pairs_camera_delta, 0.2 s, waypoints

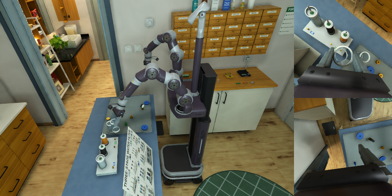R 19 -264 1734, 6 81 59, 2 59 -81, 94. L -248 179 1303, -40 86 31, -49 -49 72, 56. Base. Camera 1111, -6 -81 -59

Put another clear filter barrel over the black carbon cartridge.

R: position x=+0 y=+0 z=+0 rotation rx=+0.1 ry=+0.0 rz=-0.1 | L: position x=-27 y=+13 z=-45 rotation rx=-0.6 ry=-2.9 rz=-1.9 grip=-6 | base forward=+0 left=+0 turn_left=+0.0
